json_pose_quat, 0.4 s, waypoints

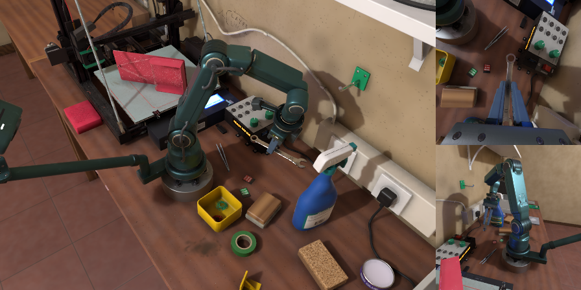R 117 210 120, -31 12 -94, -29 93 22, 12. Camera 570 -304 821, -56 41 -72, 58 81 0
{"arm": {"position": [0.117, 0.210, 0.120], "rotation": [0.143, 0.162, -0.972, -0.088], "gripper": 0.012}}

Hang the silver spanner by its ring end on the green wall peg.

{"arm": {"position": [0.128, 0.224, 0.182], "rotation": [0.194, -0.155, -0.942, -0.227], "gripper": 0.000}}
